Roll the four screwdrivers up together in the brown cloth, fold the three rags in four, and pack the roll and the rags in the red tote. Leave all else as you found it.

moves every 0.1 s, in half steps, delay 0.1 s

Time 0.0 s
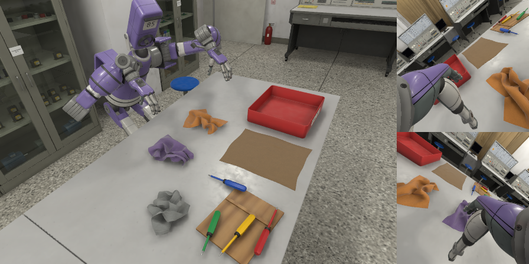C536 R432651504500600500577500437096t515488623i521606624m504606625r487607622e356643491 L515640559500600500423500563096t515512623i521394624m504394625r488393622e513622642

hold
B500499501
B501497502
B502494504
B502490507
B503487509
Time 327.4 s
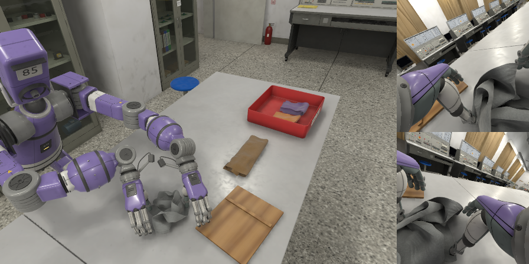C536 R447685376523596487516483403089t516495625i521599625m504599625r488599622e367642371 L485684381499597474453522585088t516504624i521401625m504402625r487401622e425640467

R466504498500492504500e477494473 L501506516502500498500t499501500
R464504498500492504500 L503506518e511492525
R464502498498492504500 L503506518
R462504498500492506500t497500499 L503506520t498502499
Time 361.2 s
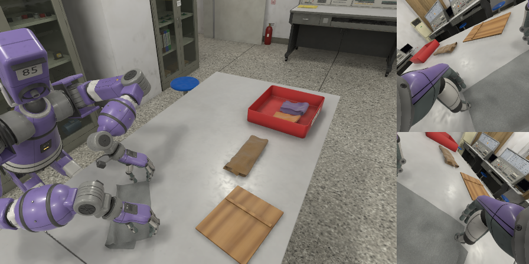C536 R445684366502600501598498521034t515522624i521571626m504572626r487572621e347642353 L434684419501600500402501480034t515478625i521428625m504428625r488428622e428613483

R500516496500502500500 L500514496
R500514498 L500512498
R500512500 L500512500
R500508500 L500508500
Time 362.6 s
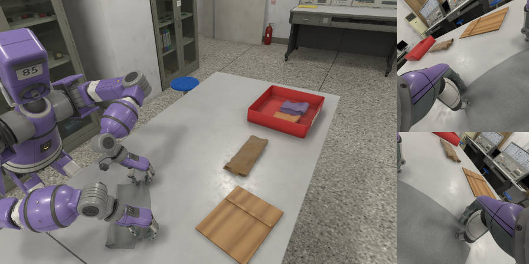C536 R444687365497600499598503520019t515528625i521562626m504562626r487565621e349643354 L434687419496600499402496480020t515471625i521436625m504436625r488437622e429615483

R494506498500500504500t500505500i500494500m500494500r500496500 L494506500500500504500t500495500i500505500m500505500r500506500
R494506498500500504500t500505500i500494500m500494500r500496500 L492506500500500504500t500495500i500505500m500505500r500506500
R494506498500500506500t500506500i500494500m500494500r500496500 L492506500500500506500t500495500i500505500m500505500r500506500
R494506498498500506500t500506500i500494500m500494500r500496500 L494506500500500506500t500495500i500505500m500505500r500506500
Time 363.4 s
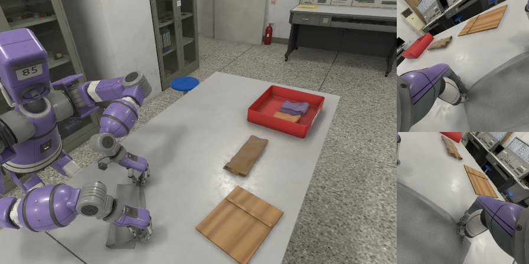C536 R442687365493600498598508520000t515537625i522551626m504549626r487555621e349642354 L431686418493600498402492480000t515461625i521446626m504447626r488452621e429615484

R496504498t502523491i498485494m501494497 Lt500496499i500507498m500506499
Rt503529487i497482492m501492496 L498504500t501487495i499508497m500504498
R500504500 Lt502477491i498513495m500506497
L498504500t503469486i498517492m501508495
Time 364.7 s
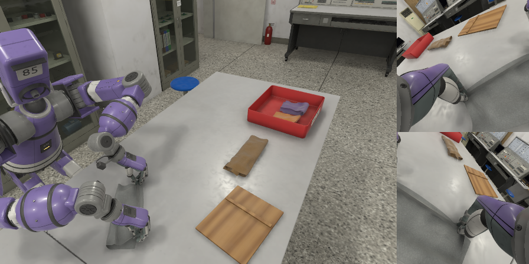C536 R441685365493600498598508520000t515538625i522550625m504548625r487547621e348641354 L430685418492600498402492480000t513460625i517446626m505449626r488453621e429614484

R496480498502500498500e492486494 L496480500
R494476498502500498500 L494476498500500496500
R492472498 L492472498
R490470498500500496500 L488470497502500498500e490476492
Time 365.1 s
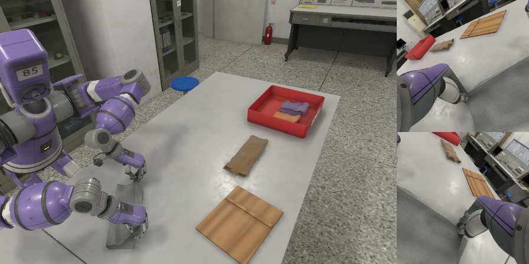C536 R440681364494600499598506520000t515538625i522550625m504548625r487547621e347639352 L429681418494600498402494480000t513460625i517446626m505449626r488453621e428612484

R488470497 L490468499502500496500
R488468497500500496500 L490468498
R490468499 L488468497500500496500
R490468498502500496500 L488468497
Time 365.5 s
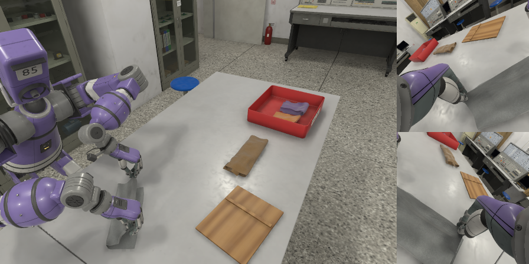C536 R438674364496600499598504520000t515538625i522550625m504548625r487547621e344637351 L427674417496600499402496480000t513460625i517446626m505449626r488453621e427608483

R490472498 L490472498502500498500
R490478498500500498500 L492478498502500498500
R496486500 L496488500
hold
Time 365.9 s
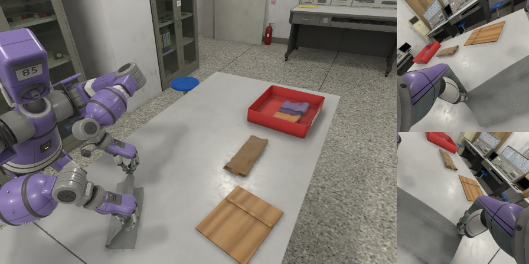C536 R436669364498600499598502520000t515538625i522550625m504548625r487547621e342635349 L425669417498600500402498480000t513460625i517446626m505449626r488453621e425605482

hold
L500500500
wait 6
R492496498 L494496498500502500500
R482492495500502500500 L486492495
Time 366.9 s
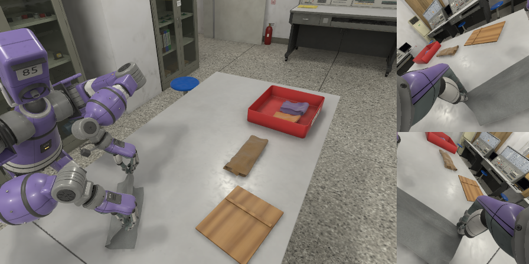C536 R436669364498600500598502520000t515538625i522550625m504548625r487547621e342635349 L425669417498600500402498480000t513460625i517446626m505449626r488453621e425605482

R470486491500504500500 L478486493500504500500
R465484488500504500500 L474484491500506500500
R463482488500504500500 L474484491500506500500
R463484488500506500500 L473484489500506500500
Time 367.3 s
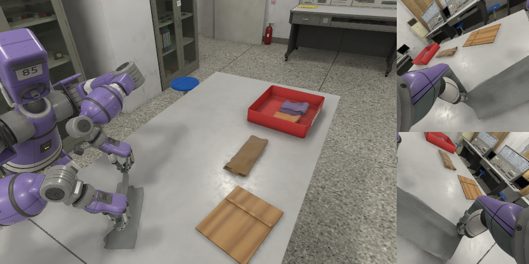C536 R430666362499600499598502517000t515538625i522550625m504548625r487547621e337634347 L421666416498600500401498483000t513460625i517446626m505449626r488453621e424603480

R463488488500506500500 L471488489500506500500e489486485
R461492486500506502500 L471492489500506500500e489486485
R459496486500506502500 L471494489500506502500
R461498486502506502500 L471496489500506502500
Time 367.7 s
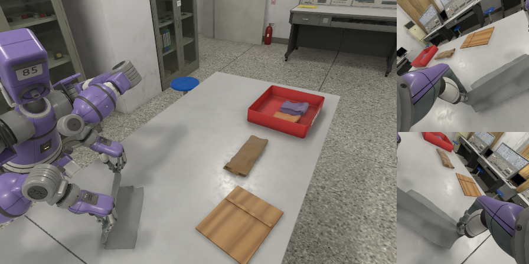C536 R421663359498600499599502512000t515538625i522550625m504548625r487547621e327633344 L414663413498600500401498488000t513460625i517446626m505449626r488453621e422600477

R459500486502506504500 L471500489500506502500
R459502488500504504500e464494492 L471502489500504502500
R462506492500504502500e462494492 L470506491500502504500
R464510492500502502500 L468510492500504504500
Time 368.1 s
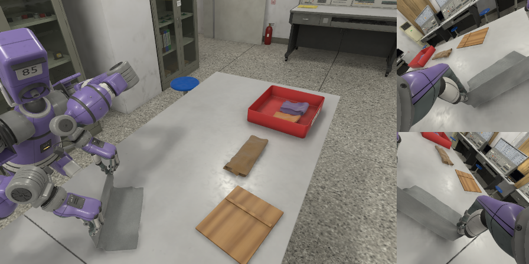C536 R413664356496600500600504509000t515538625i522550625m504548625r487547621e319633342 L408664411496600500401496491000t513460625i517446626m505449626r488453621e420600473

R464516494500502504500 L468516494500504504500
R466514494500502504500 L470514495
R472514495500502504500 L474514497500500504500
R478510497 L480510497
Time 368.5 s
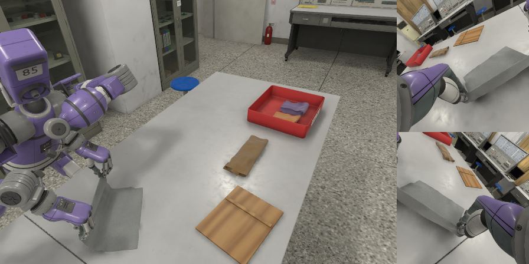C536 R406667355494600499600506507000t515538625i522550625m504548625r487547621e313634341 L401667409494600500400494492000t513460625i517446626m505449626r488453621e419602469

R488506499500500502500 L490506499
R496502500 L496502500
hold
hold
hold
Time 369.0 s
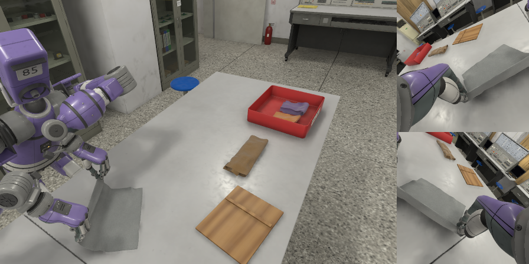C536 R404668355493600499600507507000t515538625i522550625m504548625r487547621e312634341 L400667409493600500401493492000t513460625i517446626m505449626r488453621e419602469

R510498499 L508500498
R522498499500498498500 L518498499500498498500
R534498498500496496500 L528498497500498496500
R540498496500496494500 L534498496500496494500
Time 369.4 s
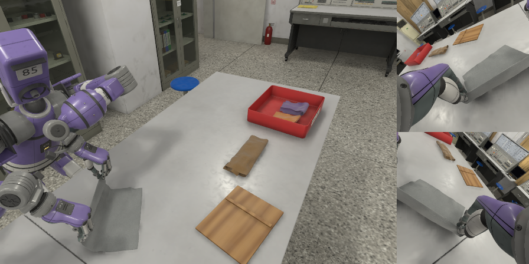C536 R408667355495600500599506509000t515538625i522550625m504548625r487547621e315634341 L403667409494600500401494491000t513460625i517446626m505449626r488453621e419602469

R542502498500498494500 L536502498500498494500
R542506500500498494500 L538506500500498494500e503498510
R542512504500498492500 L540512504500498492500
R540516504500500492500 L540514504500500492500
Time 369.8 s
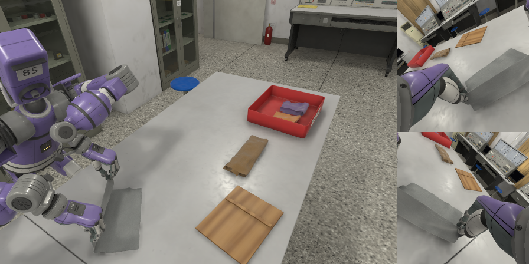C536 R416668354498600500599502510000t515538625i522550625m504548625r487547621e320635342 L410668409498600500401498490000t513460625i517446626m505449626r488453621e420603471

R538522504500502492500 L538520504500500492500
R536524504500500492500 L536526504500500492500
R534530504500500492500e516510505 L534530504500500492500
R532532504500500492500 L532532504500500492500
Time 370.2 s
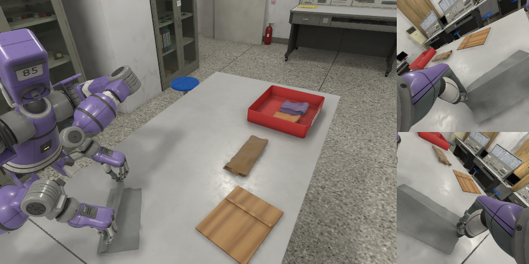C536 R425673355504600500599496510000t515538625i522550625m504548625r487547621e326638343 L419673410504600501401504490000t513460625i517446626m505449626r488453621e422605472

R528530501500500494500 L528530503500500494500
R524530503500500496500 L524530503500500496500
R520530501500500496500 L520530501
R518530503 L516532501500500498500
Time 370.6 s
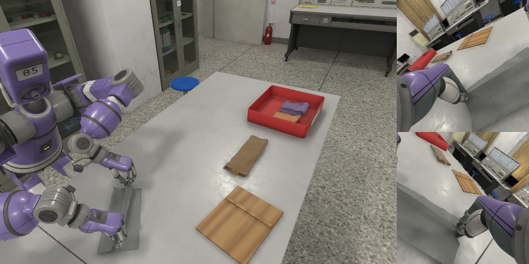C536 R430680356507600501599492510000t515538625i522550625m504548625r487547621e329641344 L425680410507600501401507490000t513460625i517446626m505449626r488453621e424609473

R512528501 L512528501
R506526500 L506524500e502508498
R502520500 L502518500e502504500
R500516500500500502500 L498514500500500502500e500502498
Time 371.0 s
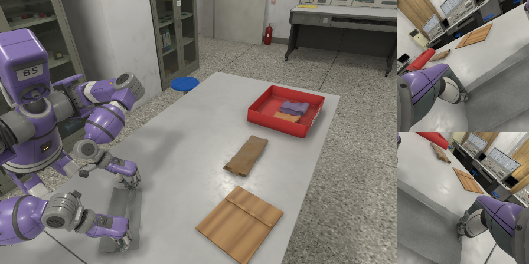C536 R432684356508600501599492510000t515538625i522550625m504548625r487547621e330643345 L426684410508600501401508490000t513460625i517446626m505449626r488453621e424611472

R498510500 L498510500e502506500
Le502502502
hold
hold
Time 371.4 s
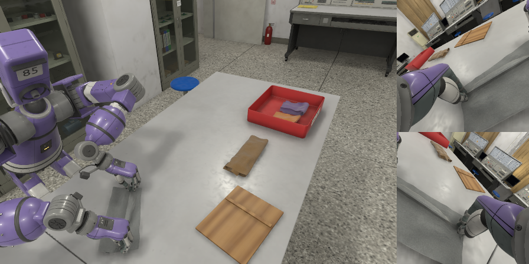C536 R432686356507600501599493510000t515538625i522550625m504548625r487547621e331644345 L426686410507600501401507490000t513460625i517446626m505449626r488453621e424612472

hold
hold
R502500500500500502500t503528488 L502500500500500502500
R504500500500500504500t502517493i498493497m500502499r499508502 L504500500500500504500t503482493i503511496m500499499r499492502
R506500500t501492500i500515502m499519502r498525503 L506502502t502508500i503492501m499482502r499479503
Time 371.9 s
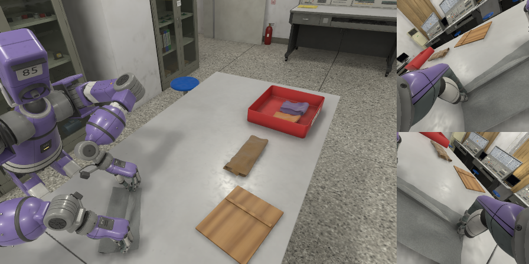C536 R432686356506600501599494510000t515538625i522550626m504548625r487547621e331644345 L426686410506600501401506490000t514460625i517446626m505449626r488453621e424612472

R506500500t500472500i500531500m500530501r499534501 L506500502t501527500i503473500m499473501r499464501
R506500500t501467500i499532499m500532500r500529499 L506500500t501531500i501469499m499471500r500474499
R508500500t500476499i499521498m500520498r502515498 L508500500t500526499i501477498r501486498
R508500500t500487499i499510499m500510499r502507498 L508500500t500514499i500490499m500490499r501492498
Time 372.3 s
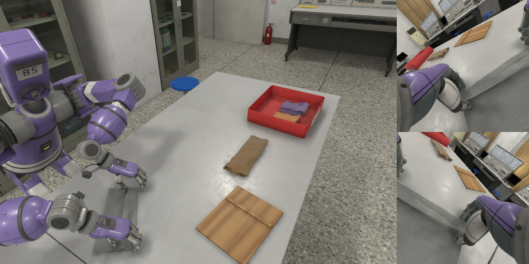C536 R433686356505600501599495510052t515513625i521580626m504580626r486582623e333643346 L427686410505600501401505490049t515485625i521420626m504420626r487420623e425612473

R508500500t500493499i500503500 L508500500t500505499i500497500m500496499
R506500500m500501500 L506500500
R506500500t500501500 L506500500t500499500r500499500
R506500500t500504501 L506500500
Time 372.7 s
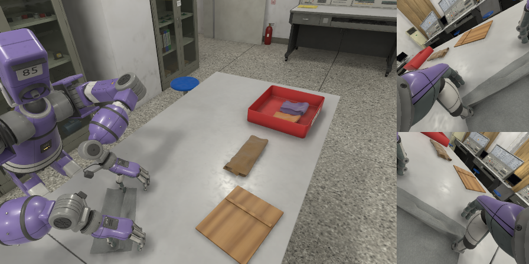C536 R435686356505600501599495510067t515504624i521585625m504586625r488586621e334644347 L429686411505600501401505490063t515493624i521414626m504414625r487414621e425613474

R506498500 L508500500
R504496500 L506496500
R504492502 L502492500
R502490502 L500490500
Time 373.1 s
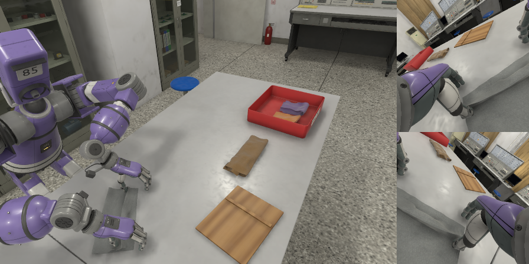C536 R435686356505600501599495510063t515508625i521585625m504585625r488586621e335643347 L430685411505600501401505490063t515492624i521414626m504414625r487414621e426613475

R500490500 L500492500
L500494500
hold
hold
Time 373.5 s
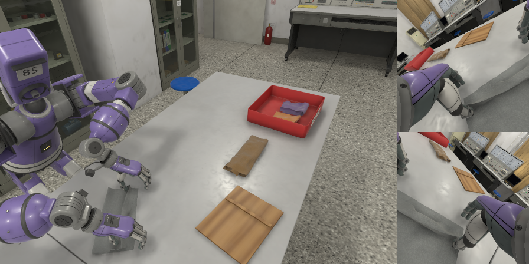C536 R436684356505600501599495510062t515508625i521585625m504585625r488586621e335643347 L430684411505600501401505490063t515492624i521414626m504414625r487414621e425612475

hold
R494498504502500498500 L494498492498502498500
R486498507506498496500 L487498483494502496500
R477496513508496496500 L481496473492504494500
R475498517510496497500 L482498467490504494500e489498475
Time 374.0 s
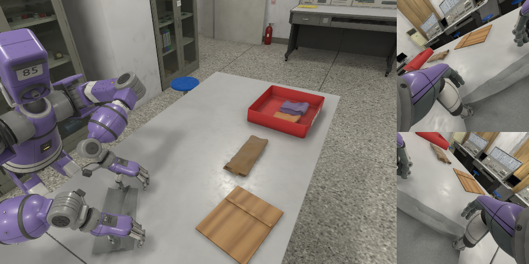C536 R433683358507600504599492511062t515508625i521585625m504585625r488586621e332644346 L428683408508600497401508491063t515492624i521414626m504414625r487414621e425612473

R479498529514494495500 L486498461488506493500e489500475
R484502535516492495500 L492500460486508491500e491500480
R492504538514492497500 L498504462486508493500
R498504534512492497500 L504504468488508493500
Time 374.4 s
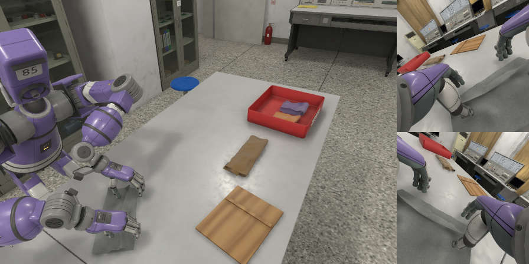C536 R430683365510599514598488515062t515508625i521585625m504585625r488586621e328645345 L426683399513598488401512495063t515492624i521414626m504414625r487414621e423612468

R507506524 L511506479
R515506513504498498500 L518506491
R520504505 L522504499
R522502503 L524502501
